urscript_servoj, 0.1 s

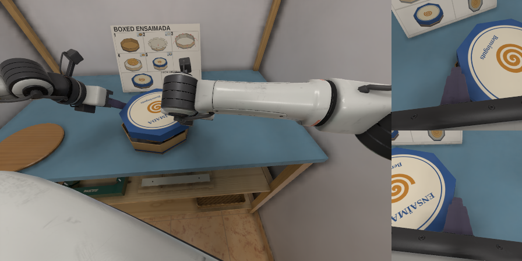R joints 95 -10 -94 89 -126 81 91, 493 174 96, 64 18 -75, 23 -97 -3, 0. L joints 72 105 -75 131 -112 49 45, 441 436 96, 67 1 -74, 12 -99 9, 0. Torso joints 323. Base. Camera 143 29 430, 63 24 -74, 36 -93 0
servoj([1.6653, -0.1661, -1.6461, 1.5566, -2.2046, 1.4224, 1.5836]) # right
rq_move(255) # right
servoj([1.2634, 1.8372, -1.3087, 2.2826, -1.9479, 0.8630, 0.7771]) # left
rq_move(255) # left
set_torso([0.323])
set_base([0.000, 0.000, 0.0000])

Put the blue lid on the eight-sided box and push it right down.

servoj([1.6556, -0.1835, -1.6443, 1.5526, -2.2141, 1.3908, 1.5752]) # right
servoj([1.2640, 1.8820, -1.3250, 2.3077, -1.9413, 0.8417, 0.7852]) # left
set_base([0.000, 0.000, 0.0001])
